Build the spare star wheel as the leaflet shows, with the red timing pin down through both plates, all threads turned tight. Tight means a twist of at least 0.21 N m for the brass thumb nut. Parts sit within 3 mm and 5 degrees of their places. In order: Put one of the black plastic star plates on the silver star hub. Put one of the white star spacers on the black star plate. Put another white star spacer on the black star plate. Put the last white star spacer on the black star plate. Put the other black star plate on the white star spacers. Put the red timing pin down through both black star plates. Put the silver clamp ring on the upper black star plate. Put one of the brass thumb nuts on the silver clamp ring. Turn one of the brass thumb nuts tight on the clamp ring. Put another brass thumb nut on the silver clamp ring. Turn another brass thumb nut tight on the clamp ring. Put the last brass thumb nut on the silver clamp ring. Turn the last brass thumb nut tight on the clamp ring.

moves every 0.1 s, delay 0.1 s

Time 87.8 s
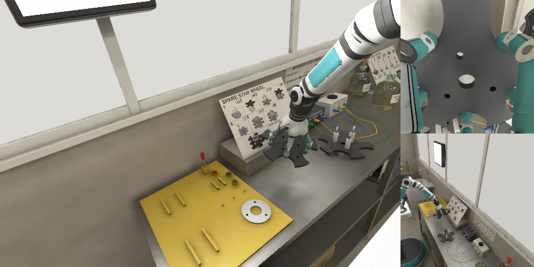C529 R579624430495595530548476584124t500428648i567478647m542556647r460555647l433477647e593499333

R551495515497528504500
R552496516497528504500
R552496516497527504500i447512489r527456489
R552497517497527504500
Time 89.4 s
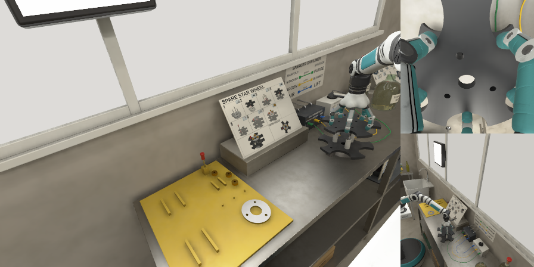C529 R658629458499600500594501466124t500428648i567478647m542556647r460555647l433477647e625532367

R499501499
hold
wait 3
R499498498
R497498497
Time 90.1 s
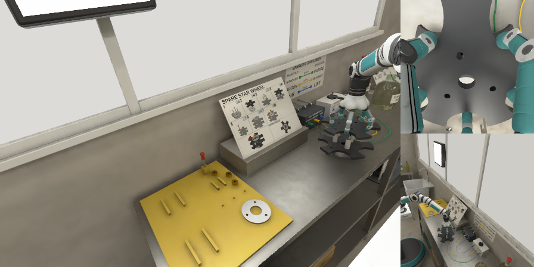C529 R658630458500600501594500465124t500428648i567478647m542555647r460555647l433477647e625533367

hold
hold
R500497499
Rt500536496i446510488r525456489
R500498499
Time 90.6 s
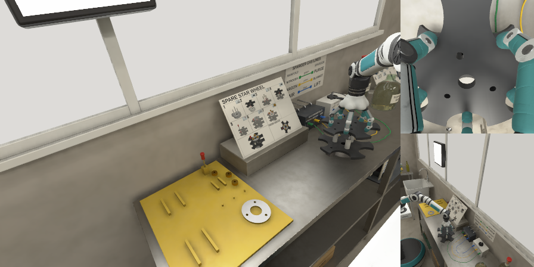C529 R657630458500600501594500466124t500428648i567478647m542555647r460555647l433477647e624532367

R500500499
R500502499
R499503499
R499503499m471458490r524456490l554520487
